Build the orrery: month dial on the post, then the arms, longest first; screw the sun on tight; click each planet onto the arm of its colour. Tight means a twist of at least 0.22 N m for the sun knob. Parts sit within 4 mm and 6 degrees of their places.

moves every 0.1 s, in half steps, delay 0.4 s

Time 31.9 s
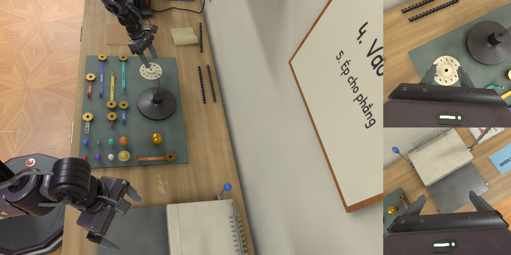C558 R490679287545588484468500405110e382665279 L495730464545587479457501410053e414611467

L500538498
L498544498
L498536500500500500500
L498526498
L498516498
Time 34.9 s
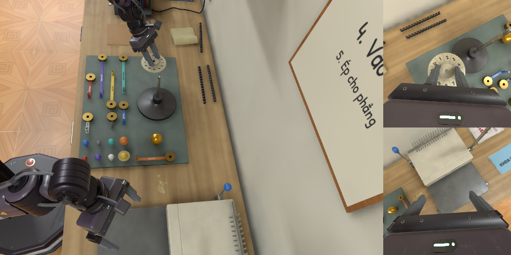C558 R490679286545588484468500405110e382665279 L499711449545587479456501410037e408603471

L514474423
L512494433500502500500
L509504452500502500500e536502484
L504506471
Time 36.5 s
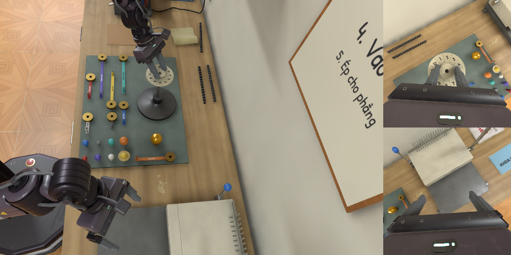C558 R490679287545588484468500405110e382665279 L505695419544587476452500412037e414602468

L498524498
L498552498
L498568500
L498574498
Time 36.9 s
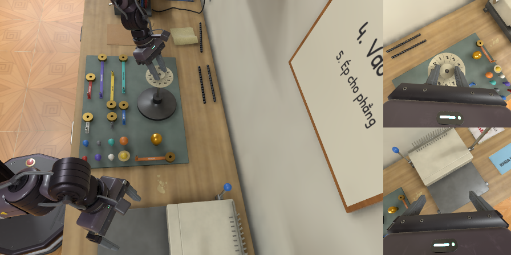C558 R490679287545588484468500405110e382665279 L505697419544587476452500412037e414602468

L498576498
L498572500
L498558500
L498544500
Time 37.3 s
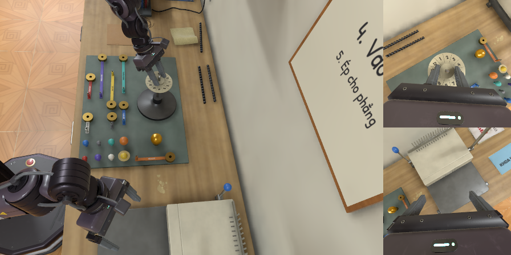C558 R490679287545588484468500405110e382665279 L505707419544587476452500412037e418605466

L498530500
L498518500500500500515
hold
hold
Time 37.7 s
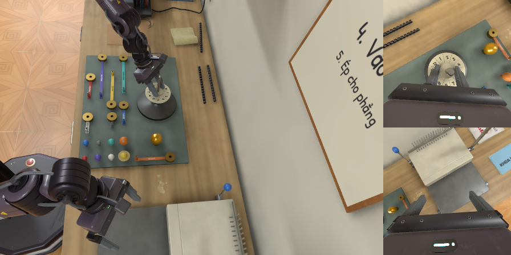C558 R490679287545588484468500405110e382665279 L505723419544587476452500412037e423612461

hold
hold
hold
L495498497
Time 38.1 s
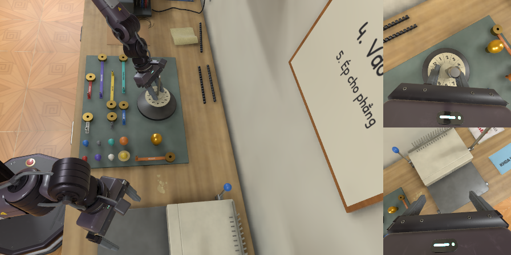C558 R490679287545588484468500405110e382665279 L505727419544587476452500412037e424615459

hold
hold
hold
L496472501
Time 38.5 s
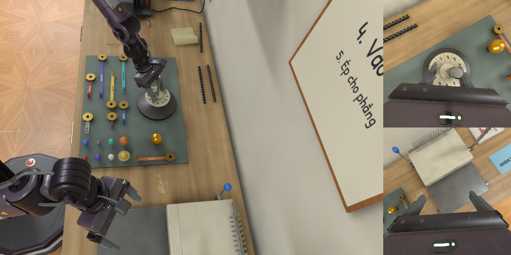C558 R490679287545588484468499405110e382665279 L505728419544587476452500412052e424615459

L491448505500502500500
L468448525500506500500
L440466546500510500500
L426486558500512500500
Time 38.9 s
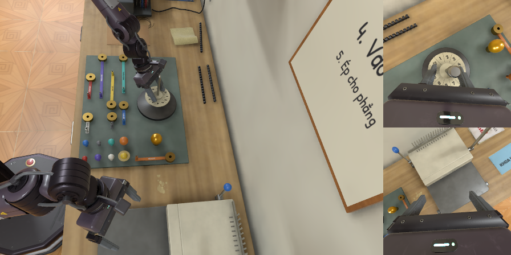C558 R490679287545588484468500405110e382665279 L505728419544587476452500412052e424615459

L423502563500512500500
L423508563500512500500
L421510563500514500500
L422508561500514500500
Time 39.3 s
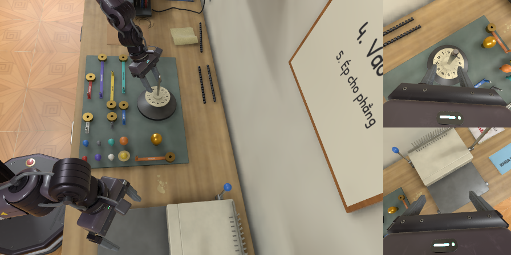C558 R490679287545588484468500405110e382665279 L498718425543587475449500414052e416608467

L421508563500514500500
L421508563500512500500
L421510565500512500500
L421510563498514500500
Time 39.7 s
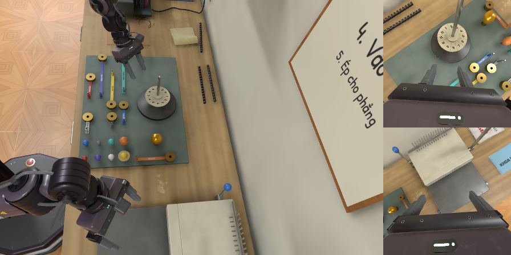C558 R490679287545588484468500405110e382665279 L481720440540587471440500420052e404602473

Re504500501 L423508563498514500500e476492504
L425508562500512500500
L430510557500512498500
L438520546500510500500
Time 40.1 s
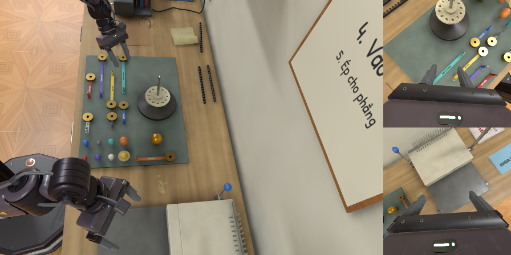C558 R490679287545588484468500405110e382665279 L464722454537587467433500426052e396597475

L457524533500506500500
L475524520500504500500
L487520508
L494510501
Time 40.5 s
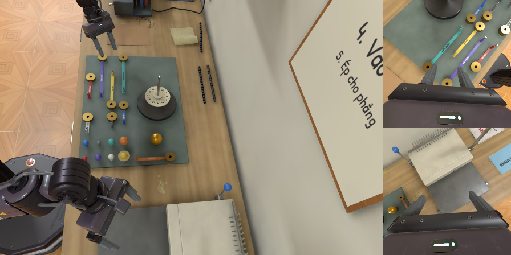C558 R490679287545588484468500405110e382665279 L447725468533587463426500433052e391595476

hold
L496498499502500500500
hold
hold
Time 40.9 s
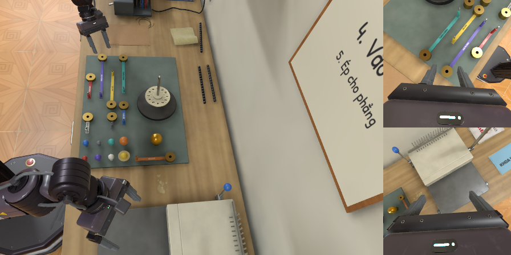C558 R490679287545588484468500405110e383665279 L441730473532586461423500436052e395599475

hold
hold
hold
L500498500
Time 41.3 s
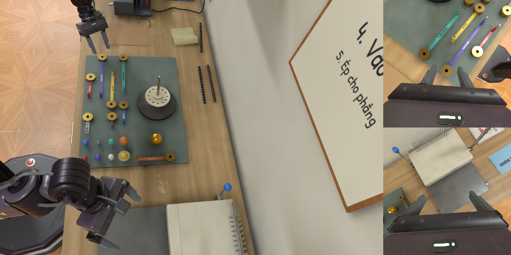C558 R490679287545588484468500405110e382665279 L441731473532587462423500436052e395599475

hold
L498498498
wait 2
L498518498
L496536499
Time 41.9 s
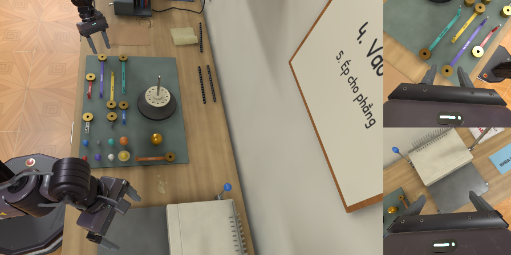C558 R490679287545588484468500405110e382665279 L441731474532587462423500436052e395599475

L498542498
L498538500
L498528498e515534490
L495516497
L496506499
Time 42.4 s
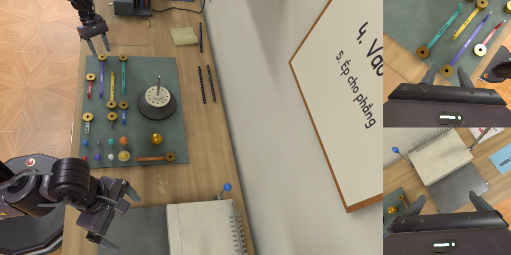C558 R490679287545588484468500405110e382665279 L441736474532587462423500436052e399603474

L498500498
hold
L498498498500500500472
hold
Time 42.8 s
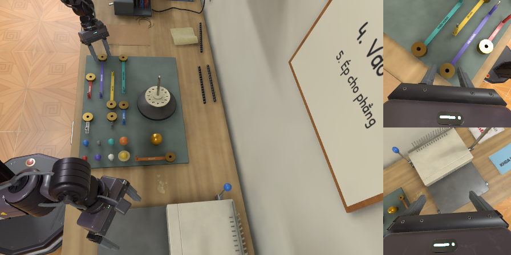C558 R490679287545588484468500405110e382665279 L441742473532587462423500436052e403610472

hold
hold
hold
hold
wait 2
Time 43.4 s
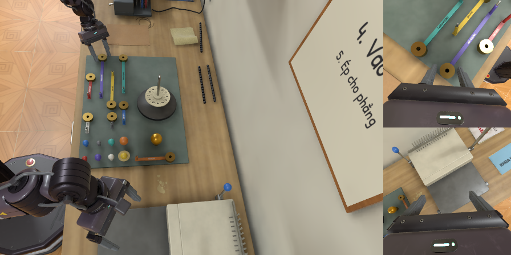C558 R490679287545588484468500405110e382665279 L441742474532587462423500436052e403610472

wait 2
L503470495
L511442490
L530430471500506500500
L549430450500510500500
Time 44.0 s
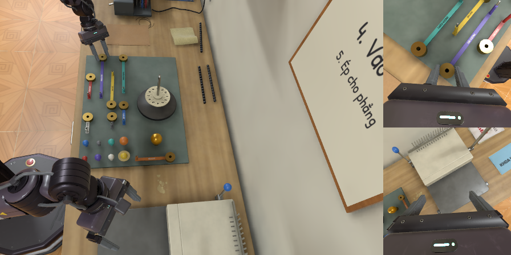C558 R490679287545588484468500405110e382665279 L441742474532587462423500436037e403610472

L563436440498512500500
L569442439498514500500
L571446438500514500500
L569448439500512500500
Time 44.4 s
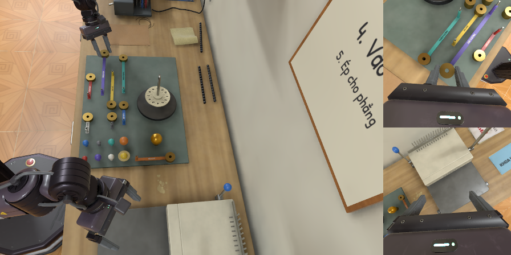C558 R490679287545588484468500405110e382665279 L446731469531587461422500438037e398601475

L569448437500512500500
L569446435500514500500
L569446435500514500500
L569446437500512498500
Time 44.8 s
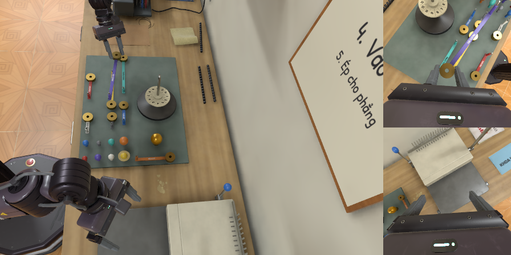C558 R490679287545588484468500405110e382665279 L461718456527587458416500446037e395596475

L571446436500512498500
L569448437500512500500
L567448437500512500500
L565452439500512500500
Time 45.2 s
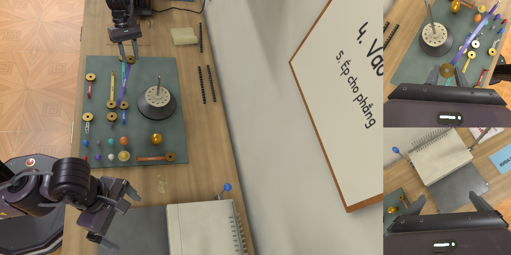C558 R490679287545588484468500405110e382665279 L477707442522587456411500455037e399599474

L558462446500512500500e565510466
L549474454500510500500
L535488466500506498500
L517498479500504498500
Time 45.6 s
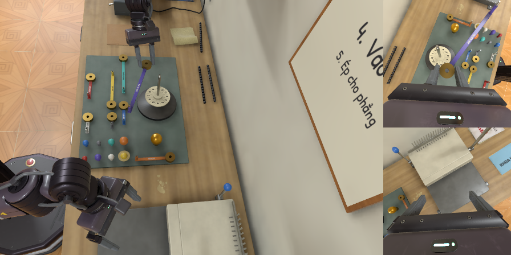C558 R490679287545588484468500405110e382665279 L493696428518587454407500463037e410602470

L507498491
L499496496500500500500
hold
hold
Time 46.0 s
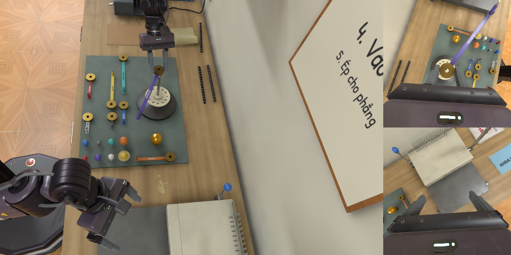C558 R490679286545588484468500405110e382665279 L503692419515587453405500470037e421604464

hold
hold
hold
hold
hold
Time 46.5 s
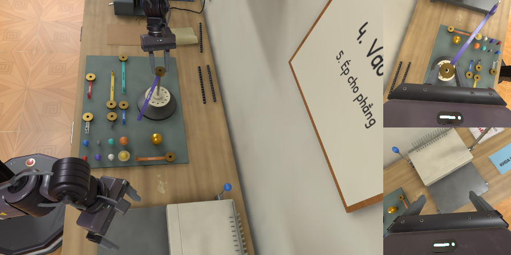C558 R490679287545588484468500405110e382665279 L504692419515587453405500470037e423605463

L495508497
L493518497
L495522497
L496524499
L498532498
L498544498
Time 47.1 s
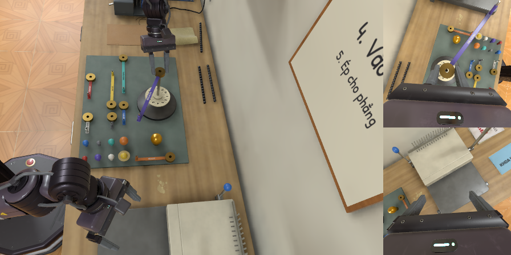C558 R490679287545588484468500405110e382665279 L504694419515587453405500470037e423605463

L496560499
L496570499
L496570499
L496564499
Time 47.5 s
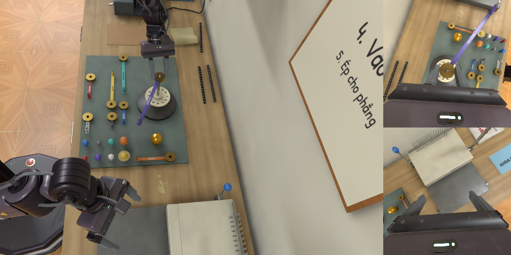C558 R490679287545588484468500405110e382665279 L504701419515587453405500470037e424607462

L496552499
L496538499
L496524499
L495514497500500500515
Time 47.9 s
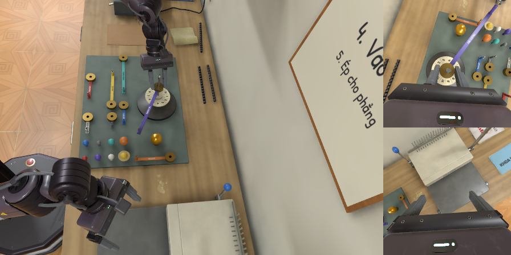C558 R490679287545588484468500405110e382665279 L504717419515587452405500470037e427613457

L496506499
hold
hold
hold
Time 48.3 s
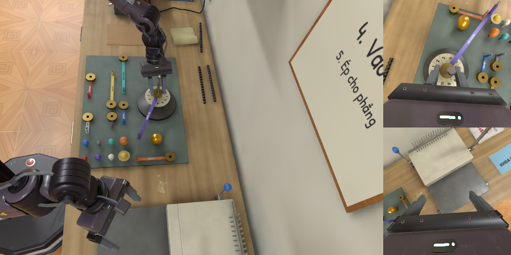C558 R490679287545588484468500405110e382665279 L504725419515587453405500470037e430619453

hold
hold
hold
hold
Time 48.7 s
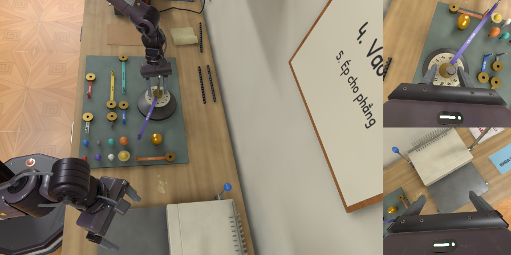C558 R490679287545588484468500405110e382665279 L504726419515587452405500470052e430619453

L496472499
L493448505
L476448530500494500500
L456464553500488500500
L444484569500486500500
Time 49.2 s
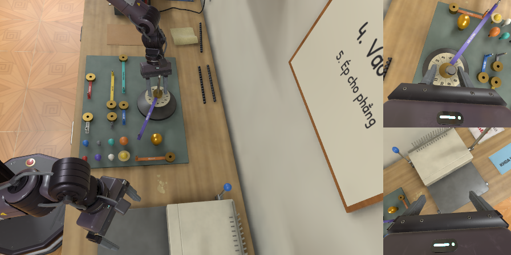C558 R490679287545588484468500405110e382665279 L503726419515587452405500470052e430619453

L439504576500486500500
L439514578500486500500
L441516578500484500500
L441516578500484500500
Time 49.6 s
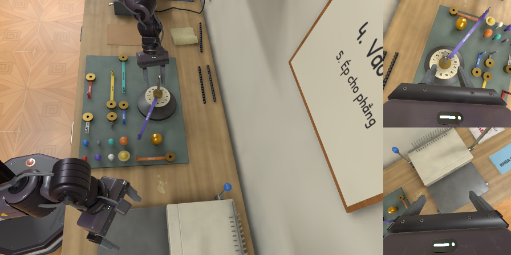C558 R490679286545588484468500405110e382665279 L499716425517587453406500466052e422612462

L439514578500484500500
L439514578500484498500
L439516578500484498500
L441516576500486500500
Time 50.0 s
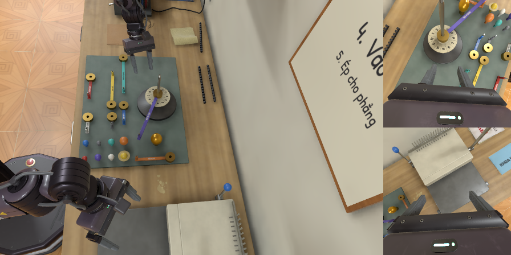C558 R490679287545588484468500405110e382665279 L486719443522587456411500455052e411608469

L445516573500486500500
L454522558500488500500
L466528542500492500500
L479526523500496500500
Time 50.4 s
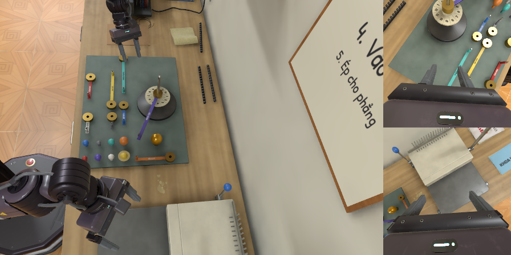C558 R490679287545588484468500405110e382665279 L473722461528587459417500444052e403604473

L489520510
L494510501
hold
hold
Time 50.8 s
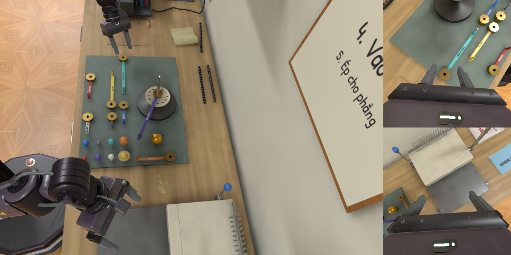C558 R490679287545588484468500405110e382665279 L464728474531587461422500437052e401604473

L498498498
L498502498
L500518500
L500534502
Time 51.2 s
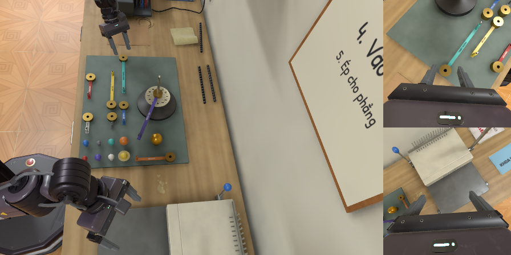C558 R490679287545588484468500405110e382665279 L462731476531587461423500437052e402606473

L500538502
L500536500
L498528498
L498516498
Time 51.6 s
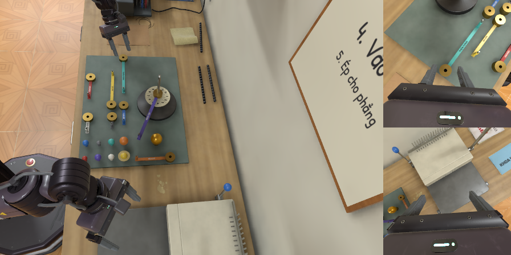C558 R490679287545588484468500405110e382665279 L462734476531587461422500437052e403608472

L498506500
hold
hold
L498496498500498498472
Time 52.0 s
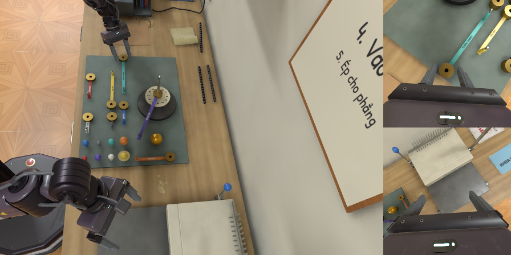C558 R490679287545588484468500405110e382665279 L463742476531587461422499437052e406616469

hold
L496498499
hold
hold
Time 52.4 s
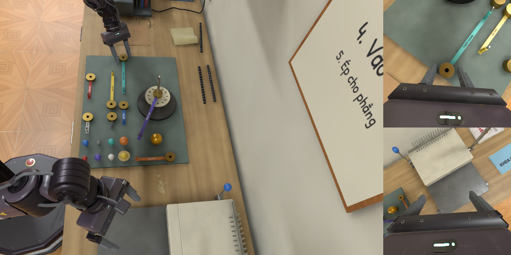C558 R490679287545588484468500405110e382665279 L463742476532587461423500437052e406618469

hold
hold
hold
L501470494
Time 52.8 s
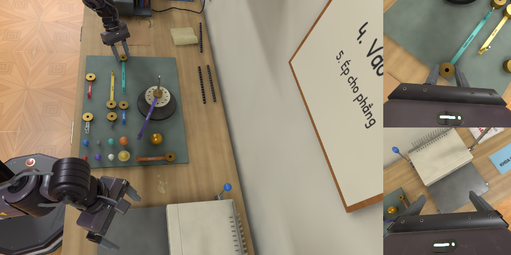C558 R490679287545588484468500405110e382665279 L463742476532586461423500436038e406618469

L504442489500498500500
L515422477502492500500
L524412460500488500500
L531410451500484500500
L536414446498482500500
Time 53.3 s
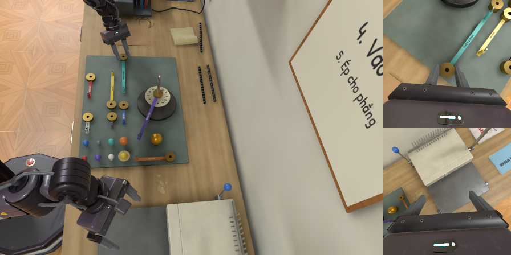C558 R490679287545588484468499405110e382665279 L463738476532586462423500436037e405615470

L538416444498484500500
L538416445500484500500
L538418445500482500500e473482506
L538418445500482500500
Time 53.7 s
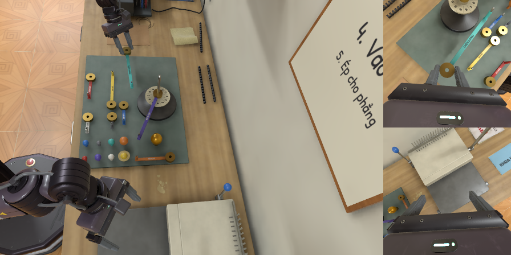C558 R490679287545588484468500405110e382665279 L469720467536587466431501428037e399599474

L541424439500480500500
L544438432498478500500
L553460425500476498500
L558482420500474500500
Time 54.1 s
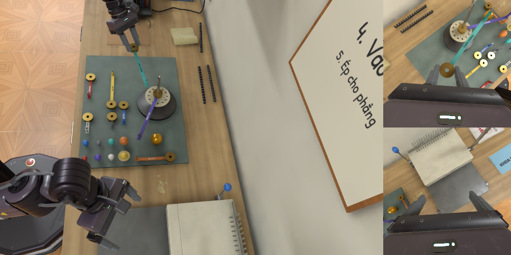C558 R490679287545588484468500405110e382665279 L478702455540587471441500419037e392592476

L560492416500474500500
L554496421500474498500
L546498432500478498500
L536500444500482500500
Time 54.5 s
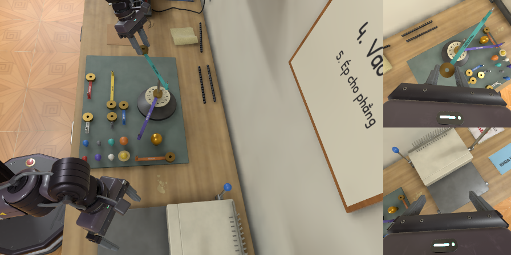C558 R490679287545588484468500405110e382665279 L489691440545587478456500410037e393593476

L522504462500488500500
L512504476500492498500
L504502489
hold
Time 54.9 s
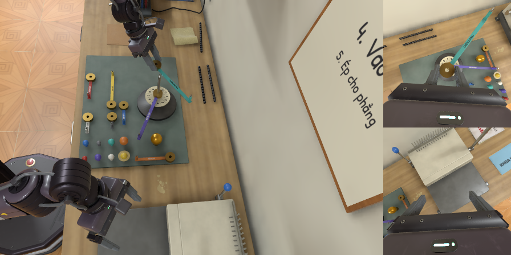C558 R490679287545588484468500405110e382665279 L501691424548587487473500404037e407602472

hold
hold
L496508499
L496520499
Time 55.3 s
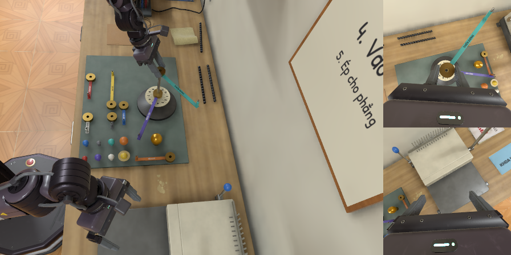C558 R490679287545588484468500405110e382665279 L504692420549587489478500402037e412606469

L496526499
L498528500
L498542500
L497558496
L496570499
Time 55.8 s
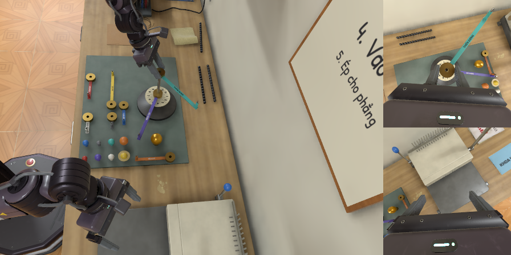C558 R490679287545588484468500405110e382665279 L504695419549587489478500402037e413606469

L496572499e523528480
L498560498
L498546498
L496530499
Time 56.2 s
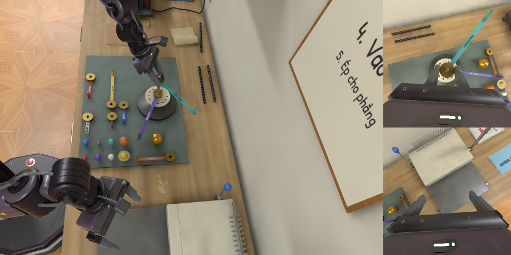C558 R490679287545588484468500405110e382665279 L504705420549587489478500402037e415610467

L496518499500500500515
hold
hold
hold
